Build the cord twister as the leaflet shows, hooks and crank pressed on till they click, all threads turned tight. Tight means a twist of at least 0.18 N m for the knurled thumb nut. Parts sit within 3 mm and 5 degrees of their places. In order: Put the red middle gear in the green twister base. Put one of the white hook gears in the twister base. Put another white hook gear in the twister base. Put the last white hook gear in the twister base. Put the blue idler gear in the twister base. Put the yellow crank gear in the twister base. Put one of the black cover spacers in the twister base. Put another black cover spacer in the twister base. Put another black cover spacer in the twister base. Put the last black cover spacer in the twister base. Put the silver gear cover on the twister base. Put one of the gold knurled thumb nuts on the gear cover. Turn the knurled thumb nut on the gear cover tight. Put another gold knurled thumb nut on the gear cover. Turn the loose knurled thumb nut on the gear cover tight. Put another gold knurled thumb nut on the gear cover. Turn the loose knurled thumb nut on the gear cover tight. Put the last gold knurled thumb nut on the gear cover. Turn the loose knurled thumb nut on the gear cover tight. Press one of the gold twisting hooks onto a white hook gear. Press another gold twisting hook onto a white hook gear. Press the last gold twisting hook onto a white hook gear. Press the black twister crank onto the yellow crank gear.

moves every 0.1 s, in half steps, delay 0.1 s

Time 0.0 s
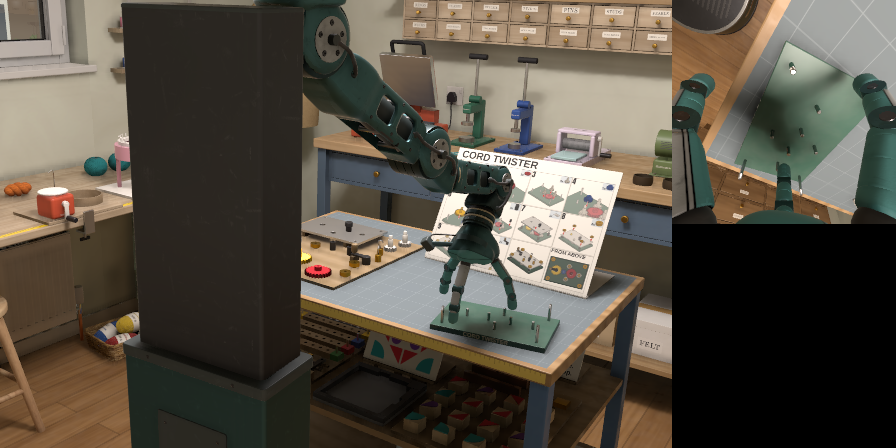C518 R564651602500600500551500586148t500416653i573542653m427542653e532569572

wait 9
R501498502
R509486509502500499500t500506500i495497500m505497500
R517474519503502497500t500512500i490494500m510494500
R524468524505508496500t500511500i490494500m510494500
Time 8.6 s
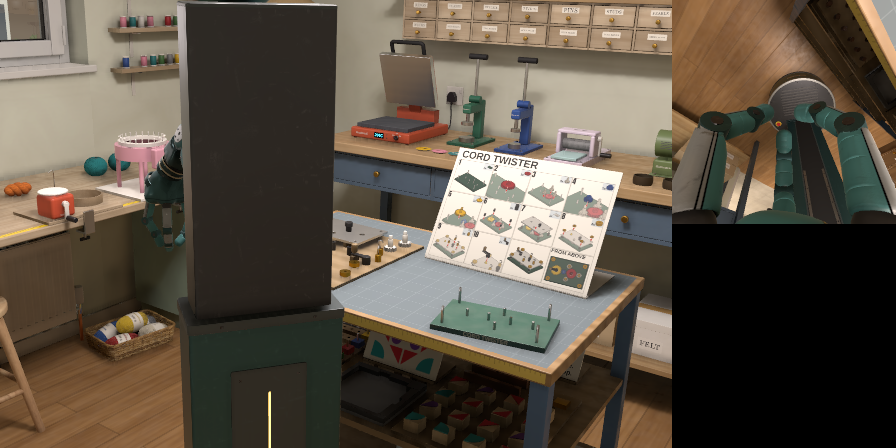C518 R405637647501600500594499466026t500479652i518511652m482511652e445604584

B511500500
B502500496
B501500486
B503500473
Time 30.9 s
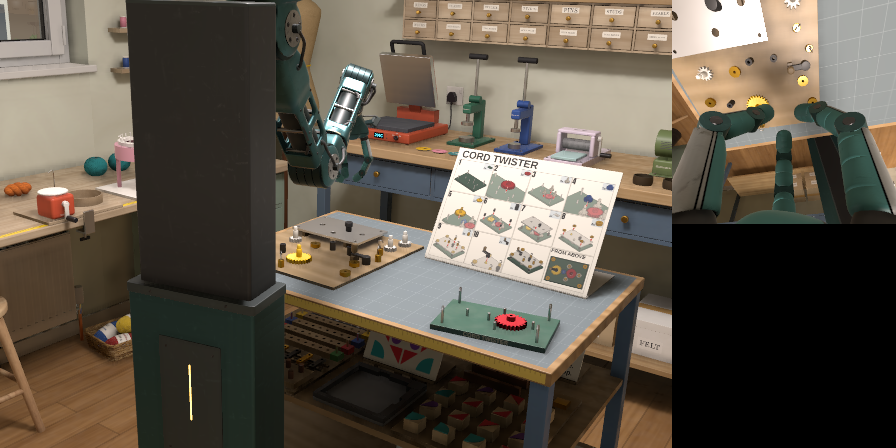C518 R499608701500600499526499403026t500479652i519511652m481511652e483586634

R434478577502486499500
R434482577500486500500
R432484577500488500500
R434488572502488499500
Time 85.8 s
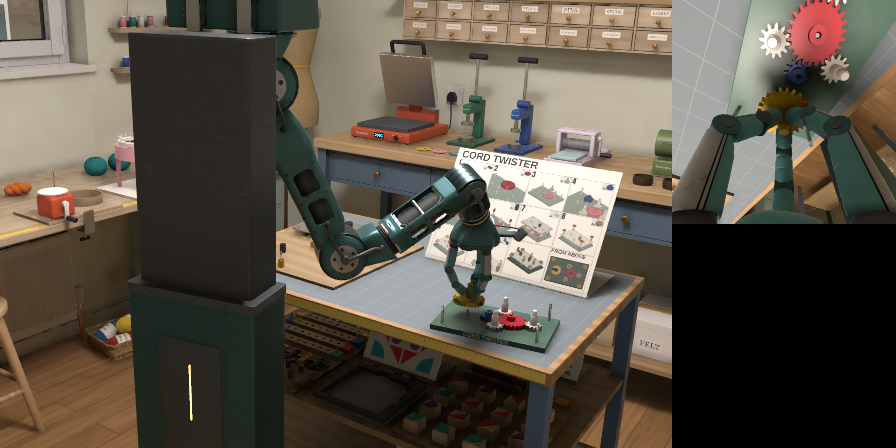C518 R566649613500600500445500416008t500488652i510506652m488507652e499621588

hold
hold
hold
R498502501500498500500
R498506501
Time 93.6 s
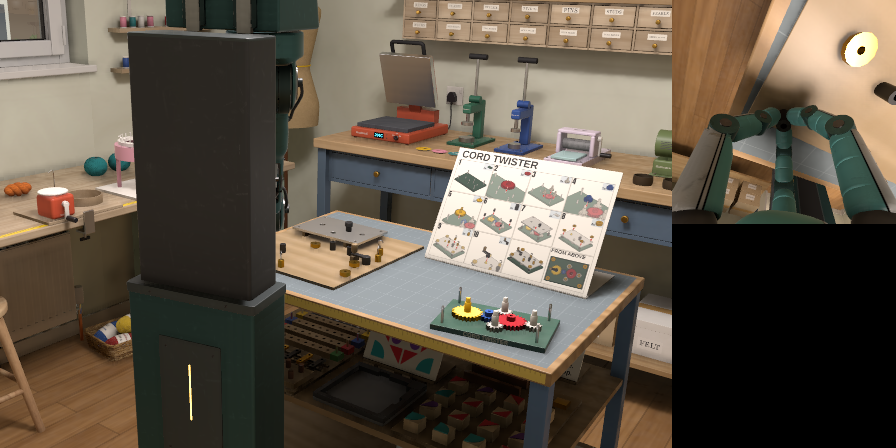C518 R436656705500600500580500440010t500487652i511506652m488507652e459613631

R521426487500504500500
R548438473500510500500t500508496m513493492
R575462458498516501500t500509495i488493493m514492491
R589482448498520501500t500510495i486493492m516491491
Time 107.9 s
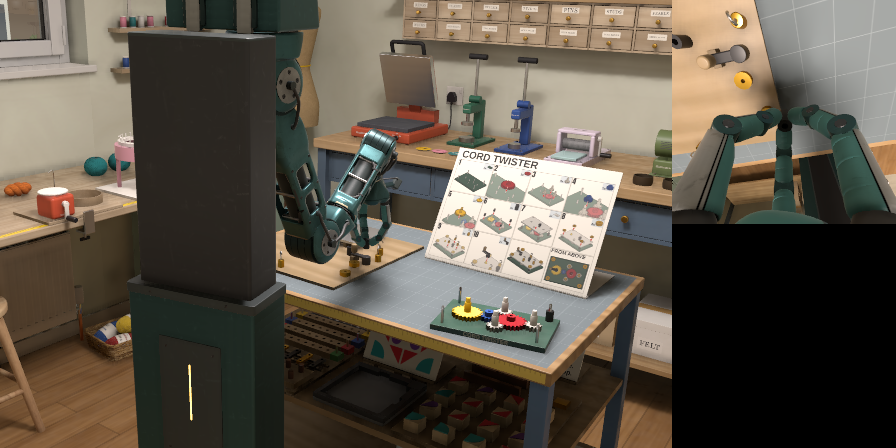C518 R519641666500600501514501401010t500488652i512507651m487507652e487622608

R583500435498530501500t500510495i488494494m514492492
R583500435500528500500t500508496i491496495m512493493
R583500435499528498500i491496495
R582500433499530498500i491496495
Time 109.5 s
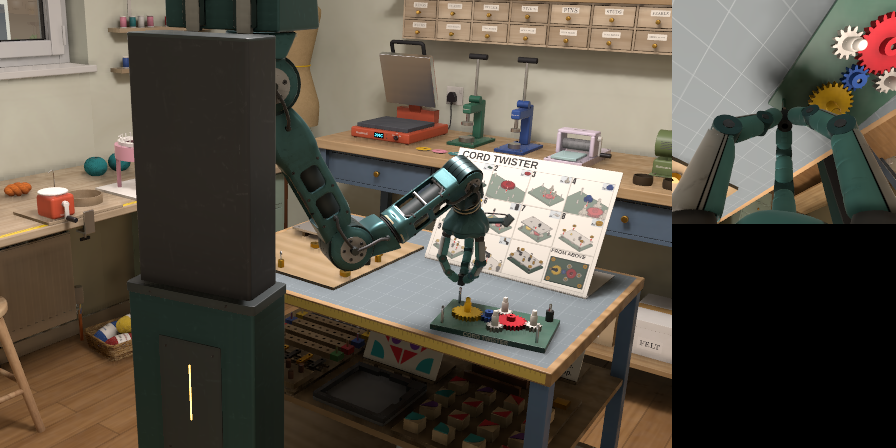C518 R564647631500600500462500407010t500489652i512507651m487507652e502619595

R500502500i487494493
R499506502i487494493
R499508502i487494493
R501510502i487494493
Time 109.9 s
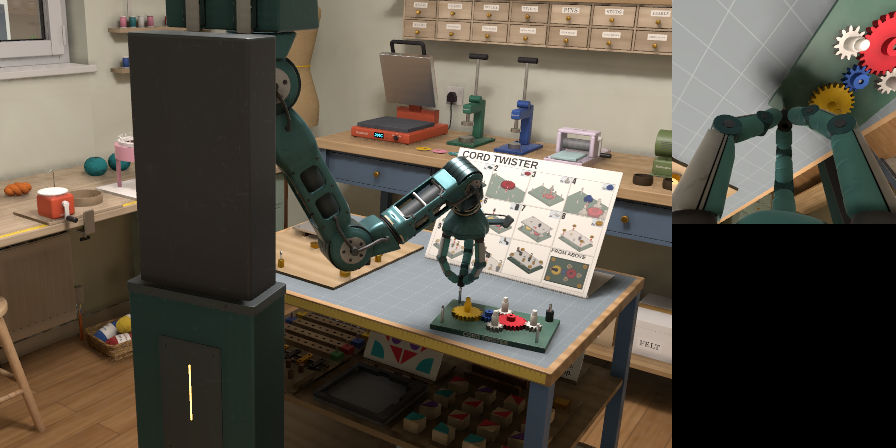C518 R564648631500600500462500407010t500489652i512507651m487507652e502619595

R500512500i487494493
R500512500i487495493m515491491
R500510500i487495493m515491491
R500510500i487495493m515491491
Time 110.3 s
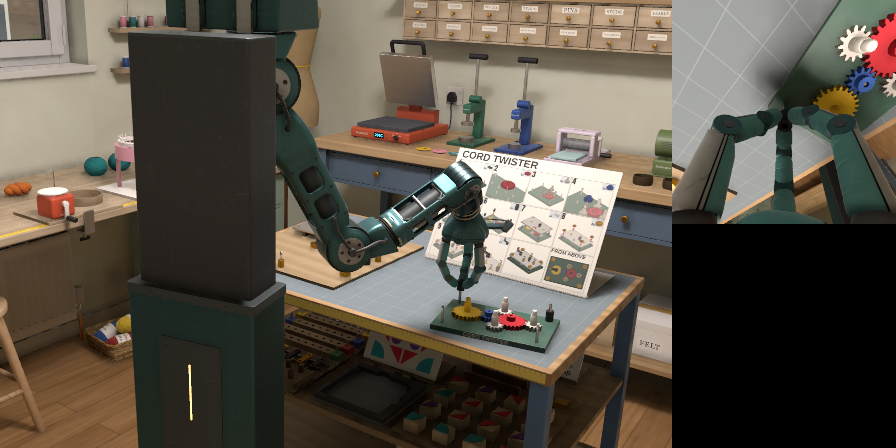C518 R564651631500600500462500407010t500489652i512507651m487507652e501620595

R500512500i487495493m515491491
R500512500i487495493m515491491
R500510500i487495493m515491491
R500510500i487495493m515491491
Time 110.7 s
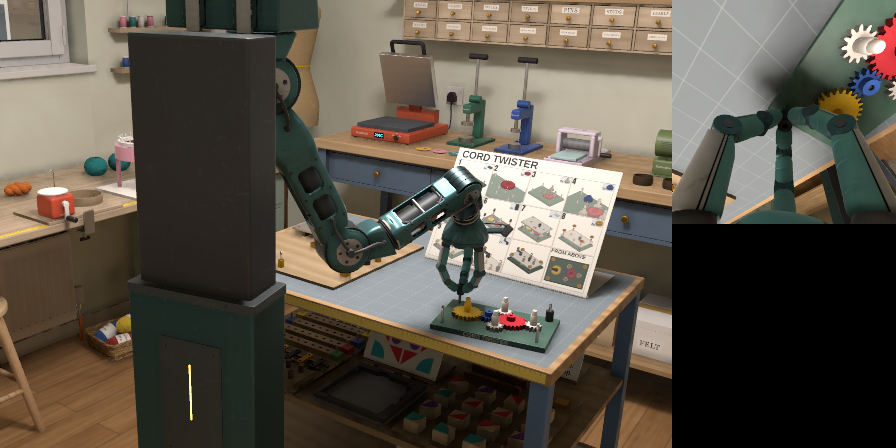C518 R565653631500600500462500407010t500489652i512507651m487507652e500620595

R500512500i487495493m515491491
R500512500t499510495i487495493m515491491
R500510500t499510495i487495493m515491491
R500510500t499510495i487495493m515491491
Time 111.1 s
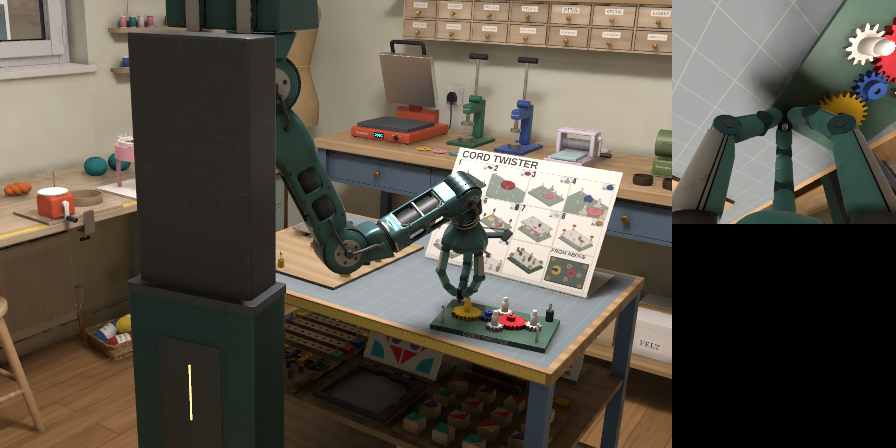C518 R565656631500600500462500407010t500489652i512507651m487507652e499620594

R500512500t499510495i487495493m515491491
R500512500t499510495i487495493m515491491
R500508500t499510495i487495493m515491491
Rt499510495i487495493m515491491
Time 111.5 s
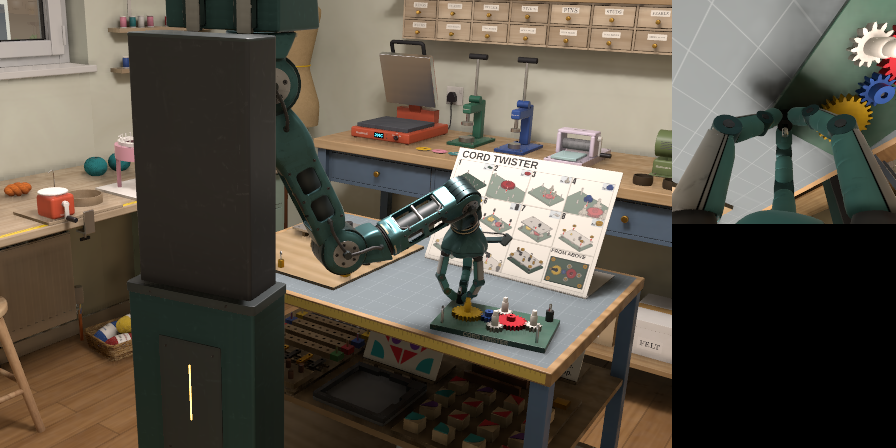C518 R565658631500600500462500407010t500489652i512507651m487507652e499621594

Rt499510495i486495493m516490491
Rt499511494i485494492m517490490
Rt499511494i485494492
Rt500506497i492497496m509495495
Rt500499500i500500501m501500500
Ri501500500m499500500
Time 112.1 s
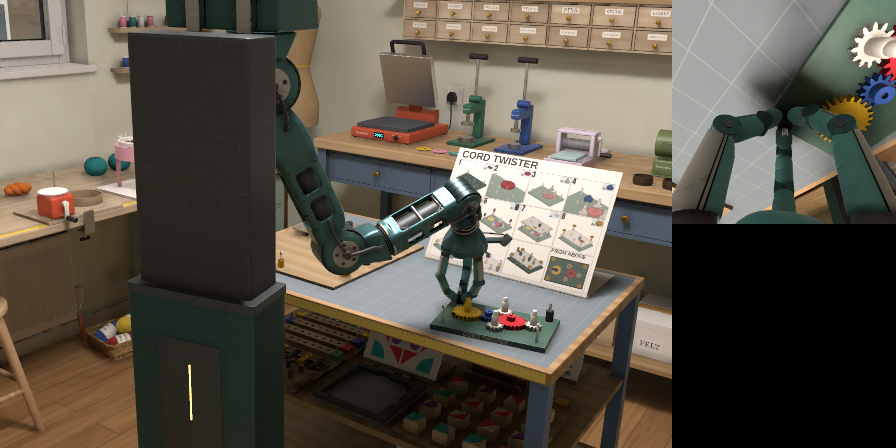C518 R565658631500600500462500407012t500487652i513507652m487508652e499621594

Rt500498500i501501500m499501500
Rt500498500i502501499m498501500
Rt500497500i502501500m498501500
Rt500493500i506503500m495503500
Ri505503501m496502500
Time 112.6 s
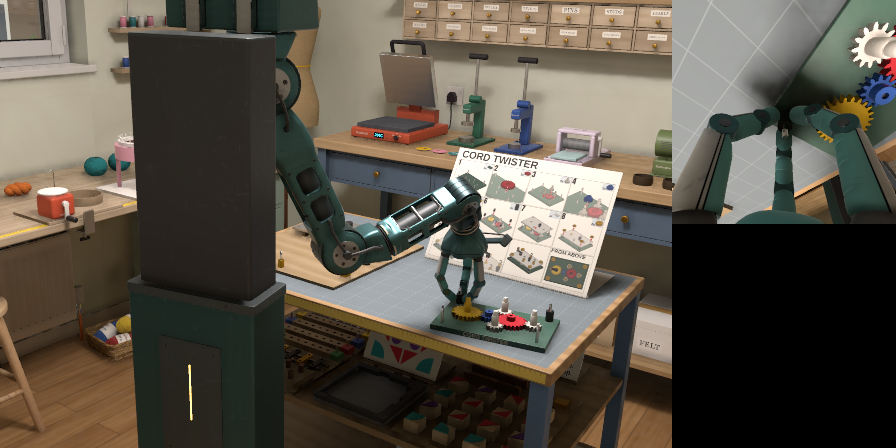C518 R565658631500600500462500407016t500485652i514508651m485509652e498621594

Rt500495500i503502501
hold
R500490500
R500472500
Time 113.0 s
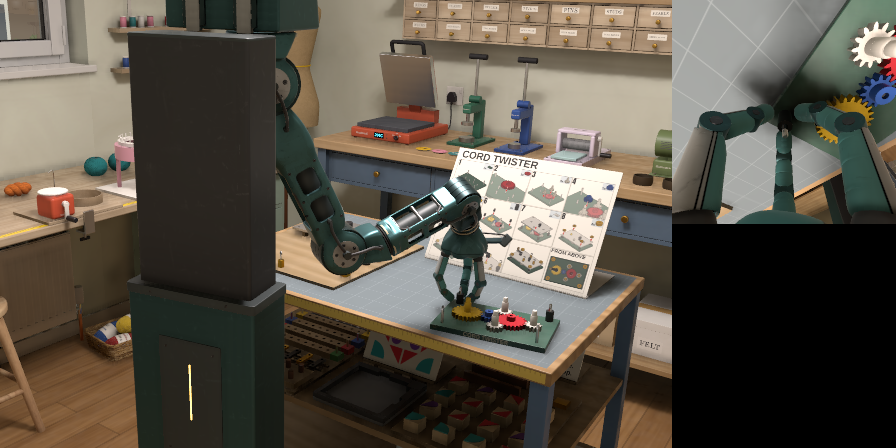C518 R564658631500600500462500407027t500478652i519511653m481511652e499621594

R494452508500498500500
R484434522500494500500
R467434543500486500500
R451452565498480501500
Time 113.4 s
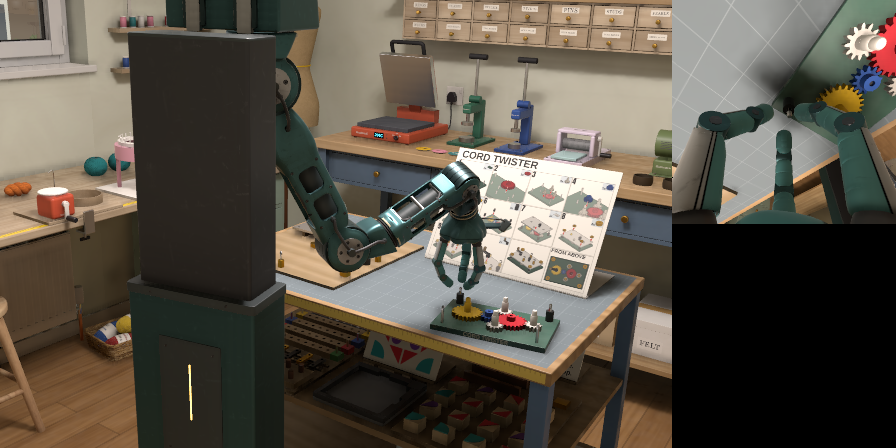C518 R562646634500600500465501406027t500478652i519511653m481511652e501619597

R441474581498476501500
R438490586500474500500
R436498584501472502500
R436500584501472502500
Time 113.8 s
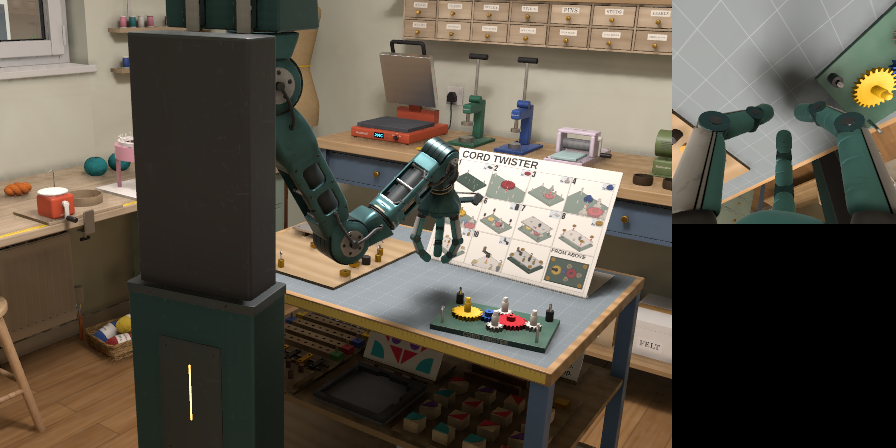C518 R551641649501600499481500402027t500478652i519511653m481511652e499619603

R438500584502474501500
R438500586502474499500
R436498586500474500500
R436500586501476502500
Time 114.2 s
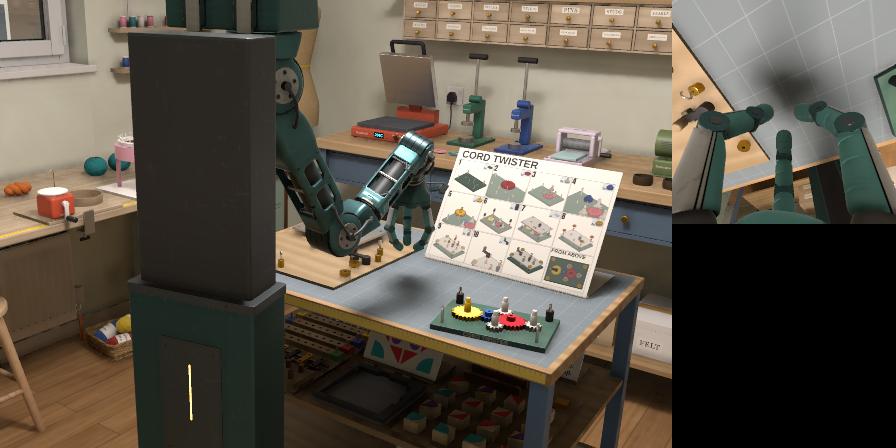C518 R535641670501600500504500400027t500478652i519511653m481511652e495617614

R438500586502476501500
R438500584502476499500
R436500584500478500500
R436504584500480500500
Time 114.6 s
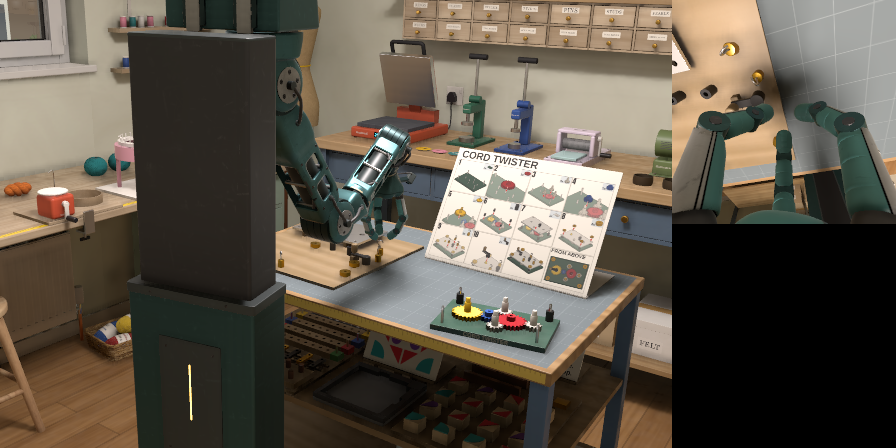C518 R521641689500600500522499403027t500478652i519511653m481511652e491613624

R440510579502482501500
R450516568502484501500
R463522549502488499500
R480524529502494499500
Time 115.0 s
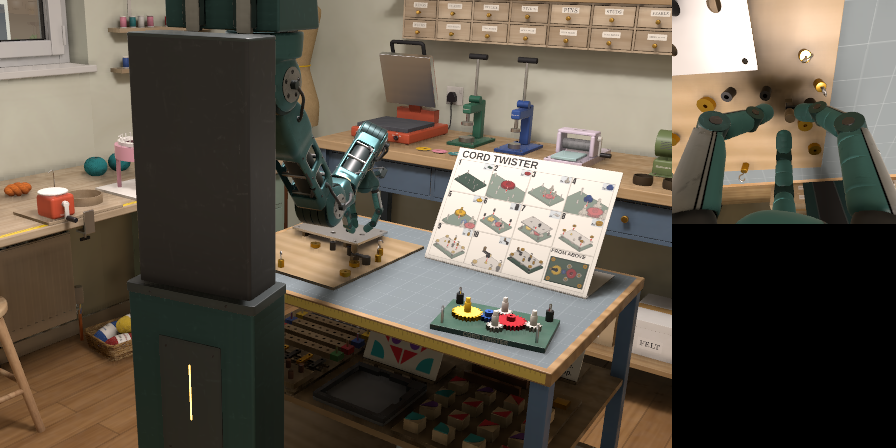C518 R509644704500600499534499406027t500478652i519511653m481511652e489609632

R491520511
R499510502501498502500
hold
hold
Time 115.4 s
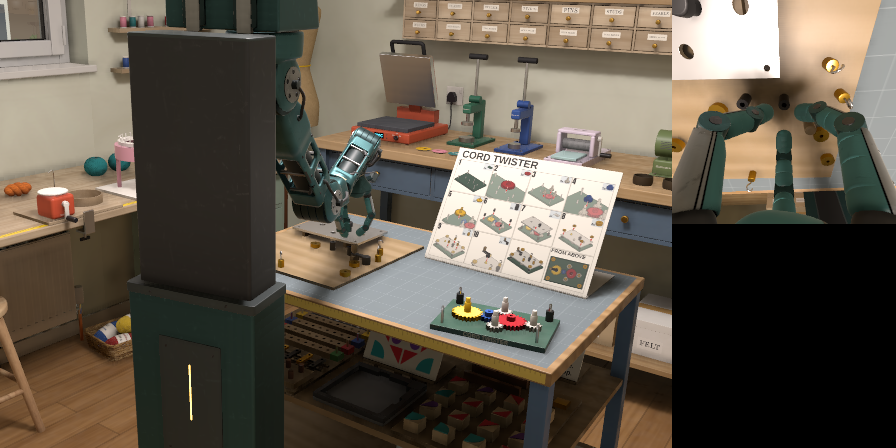C518 R506648708500600500537500407027t500478652i519511653m481511652e487608633

hold
R500516500t500504500i495497500m504498500
R500534500
R499544498t500504500i495497500m504498500
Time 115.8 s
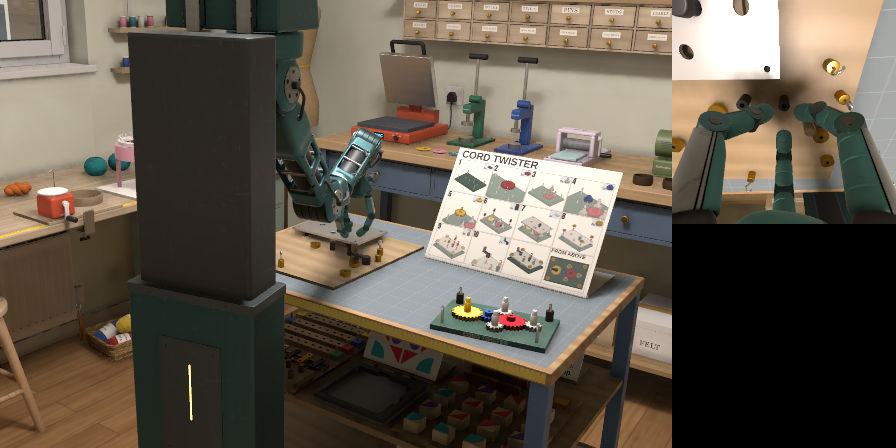C518 R506649708500600500537500407026t500479652i518510653m482511652e487608633

R500544500t500504500i495497500m504497500
R502534499t500504500i495497500m504497500
R500520500t500504500i495497500m504497500
R500508500t500501500i498499499m501499499
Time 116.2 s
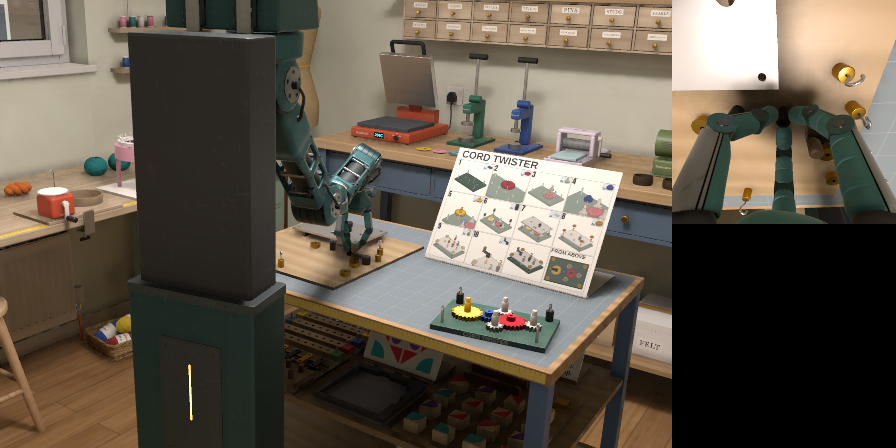C518 R506658708500600500537500407013t500485652i512507653m486508653e487610632

Rt500504498i493496496m507496496
Rt500509495i487493492m513492492
Rt500512493i484491489m517490489
R500498500m517490490
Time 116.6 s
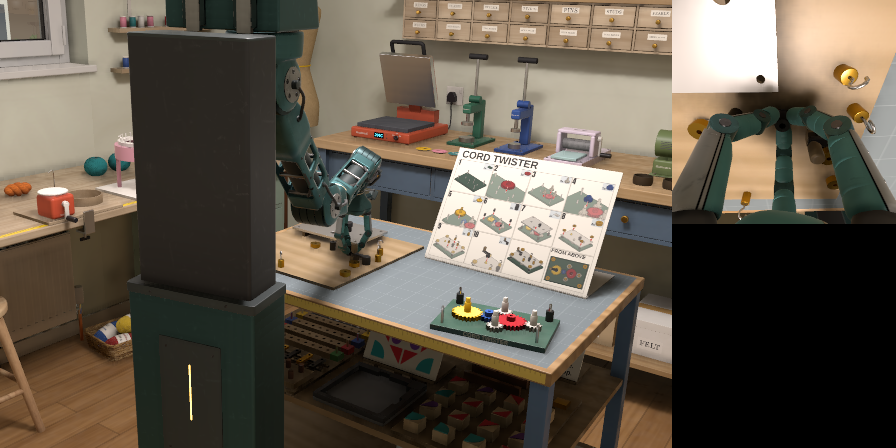C518 R506659708500600500537500407010t500486652i510506652m487507652e487610631

R500482500i485492491
R501462498t500510495
R506438492501502498500
R514426479500506500500
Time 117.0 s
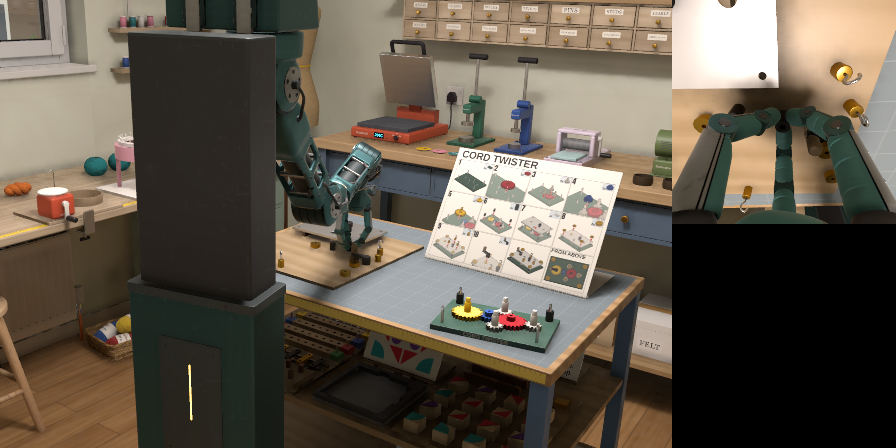C518 R506655707500600500537500407009t500487651i510505652m487507652e487609632

R533440452500512500500
R551462428500516500500
R560482415498520501500
R561492412498522501500
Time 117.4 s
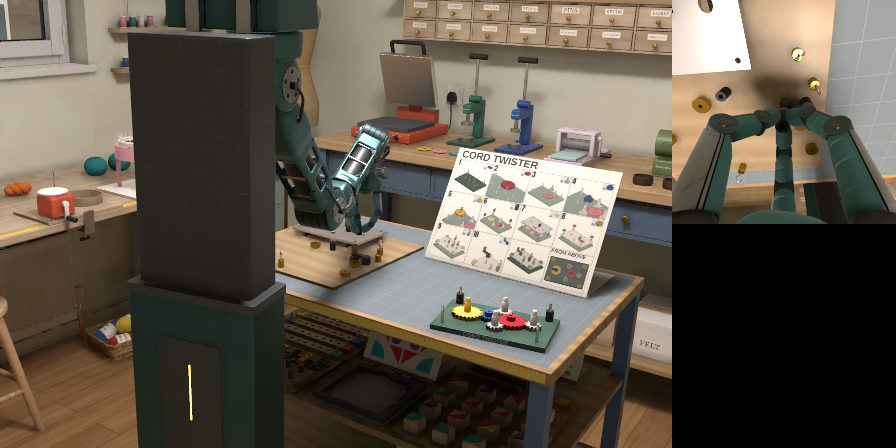C518 R515642695500600501528501404009t500487651i510506652m487507652e490613625

R561498412498524501500
R559500413498524501500
R559502413500524500500
R559502413500526500500
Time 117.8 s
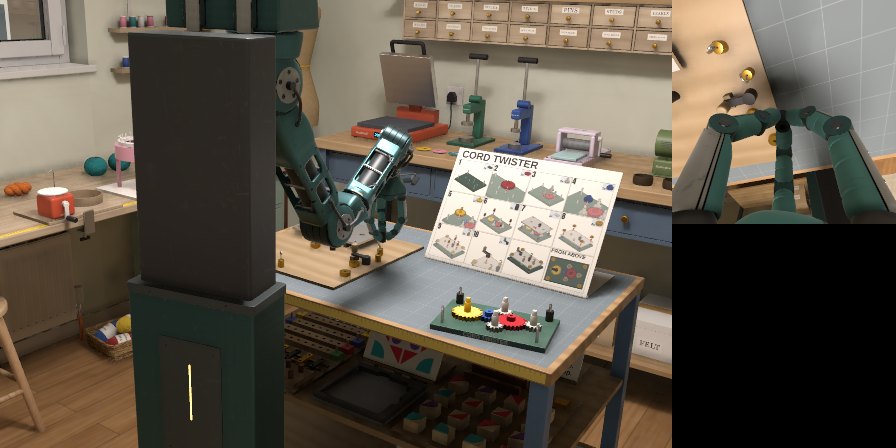C518 R529641676500600501510501401009t500487651i510505652m487507652e493617614

R562500414498526499500
R562500414498526499500
R559500413498528501500
R559500413500528500500
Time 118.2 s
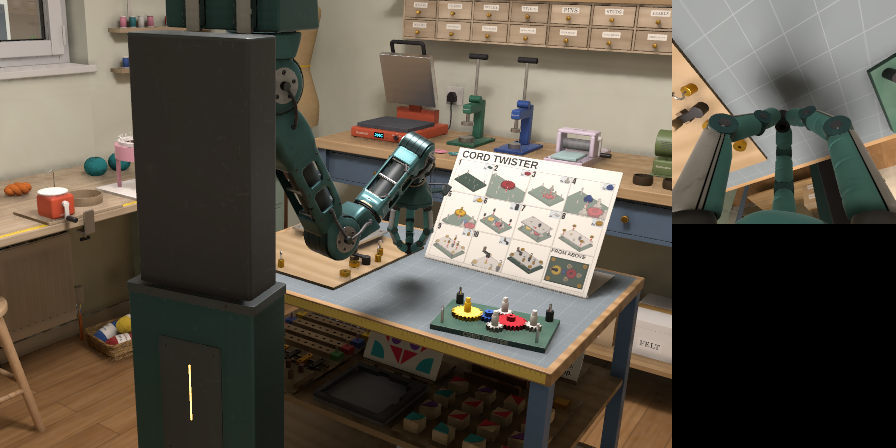C518 R542641657500600500490500401009t500487651i510505652m487507652e496619605

R560500415499528498500i485493491m517489489
R560500415498528499500i485493491m517489489
R562500414498528501500i485493491
R562500414500528500500i485493491m516489490
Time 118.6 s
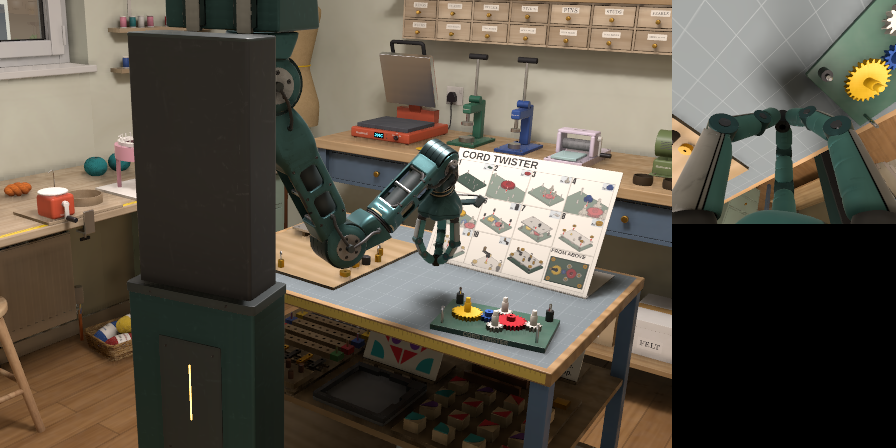C518 R556641638500600500468500405009t500487651i510506652m487507652e500619597

R560500415499528498500i485493491m516489490
R559500413498528499500i485493491m517489489
R559500413498526501500i485493491m517489489
R559500413500526500500i485493491m517489489
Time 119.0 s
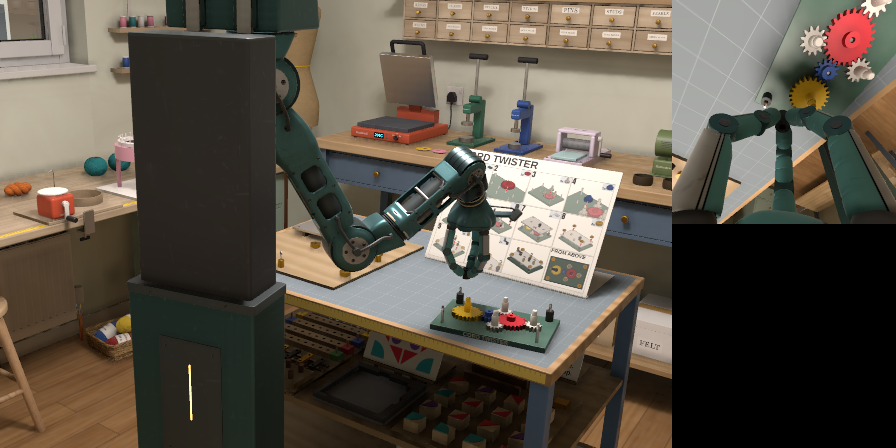C518 R569641619500600500449500414009t500487651i510506652m487507652e506617591

R562500414499526498500i485493491m516489490
R562500414499524498500t499510495i485493491m516489489
R559502413500522500500t499510495i485494491m516489489
R558504415498522501500t499510495i485494491m517489489
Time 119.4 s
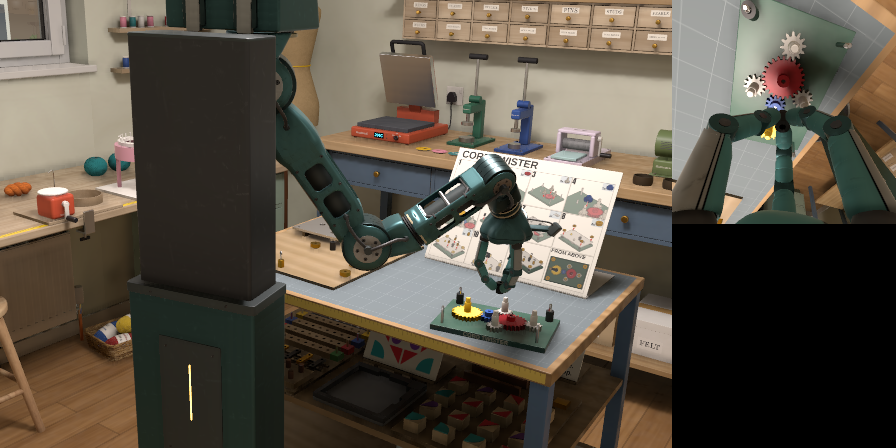C518 R583642600500600501434500425009t500487651i510506652m487507652e514613583

R552510425498518499500t499510495i485494491m516489490
R543516437499514498500t499510495i485494491m516489490
R526522461499510498500t499510495i485494491m516489490
R510524484i485494492m516489490
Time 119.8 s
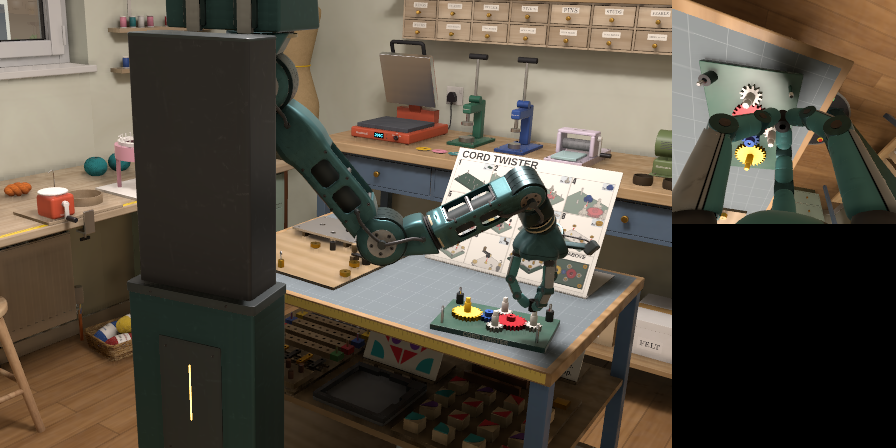C518 R594644584499600501424500435009t500487651i510506652m487507652e519609578

R501516498i485494492m516489490
Ri485494492m516489490
Rt499510495i485494491m516489490
R501500502t499510495i485494491m516489490
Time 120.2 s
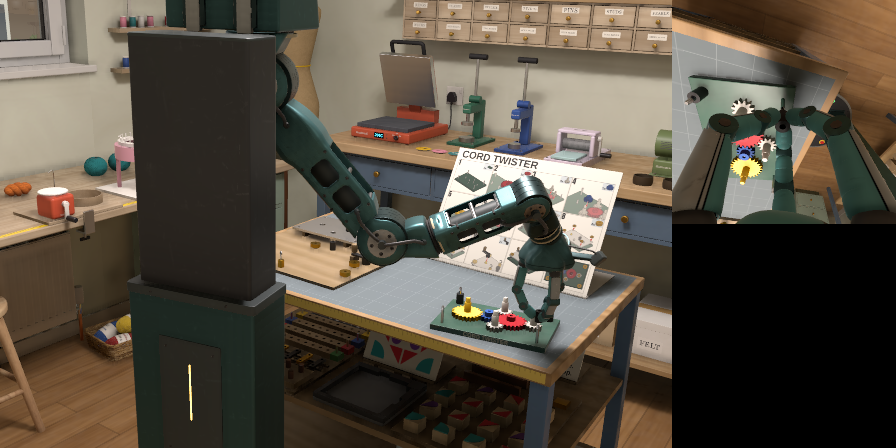C518 R594647583500600500424500435009t500487651i510506652m487507652e518610578

Rt499510495i485494491m516489489
R500504500501500502500i485494492m516489490
R502506499i485494492m516489490
R502508499501500502500i485494492m516489490
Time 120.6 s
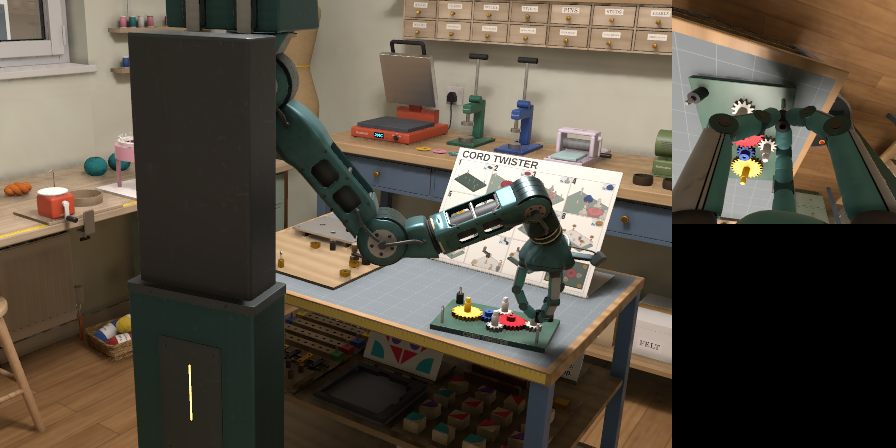C518 R594648583499600500424500435009t500487651i510506652m487507652e519609578

R500510500t499510495i485494491m516489489
R500512500t499510495i485494491m516489489
R500512500t499510495i485494491m516489489
R500510500t499510496i485494492m516489490
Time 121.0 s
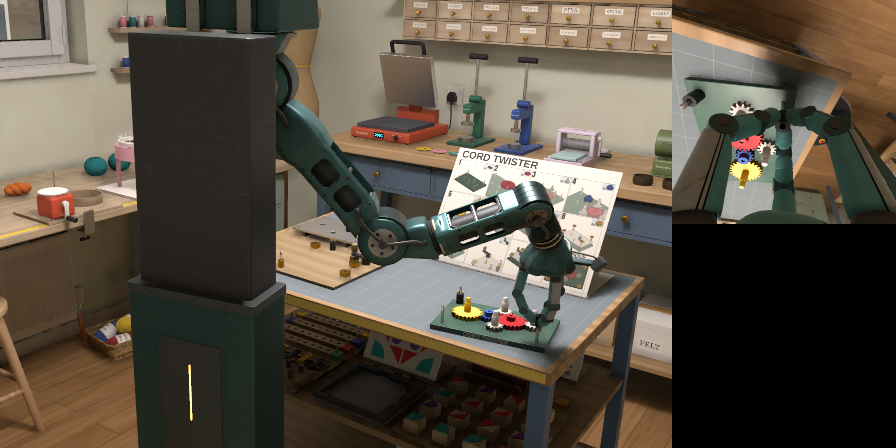C518 R595650583499600501424499435009t500487651i510506652m487507652e518609578

R500510500t499510495i485495492m516489490
R500512500t499510495i485495492m516489490
R500512500t499510495i485495492m516489490
R500512500t499510495i485495492m516489490
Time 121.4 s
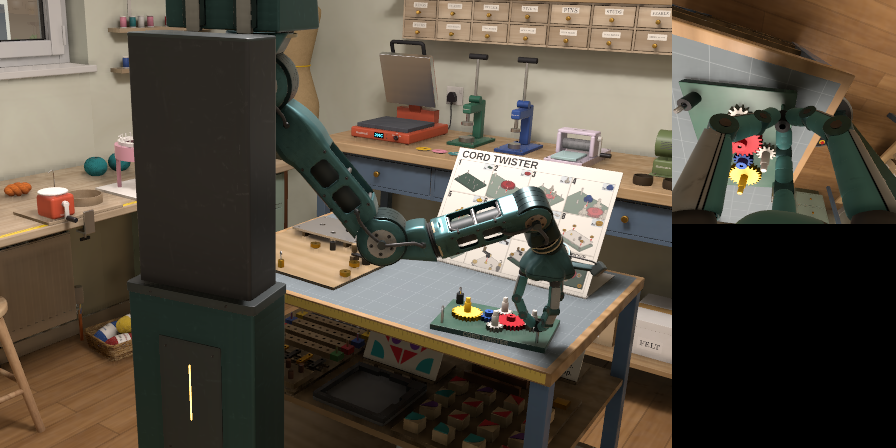C518 R595653583499600500424499435009t500487651i510506652m487507652e518610578

R498512501t499510495i485495492m516489490
R500512500t499510495i485495492m516489490
R500510500t499510495i485495492m516489490
R500510500t499510495i485495492m516489490
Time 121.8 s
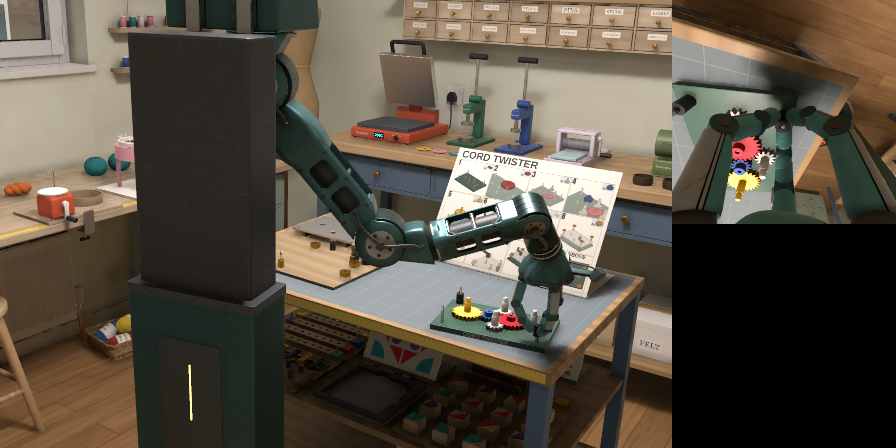C518 R595655583499600501424499435009t500487651i510506652m487507652e518610578

R500512500t499510495i485495492m516489490
R500512500t499510495i485495492m516489490
R500510500t499510495i485495492m516488490
R500508500t499510495i485495492m516488490
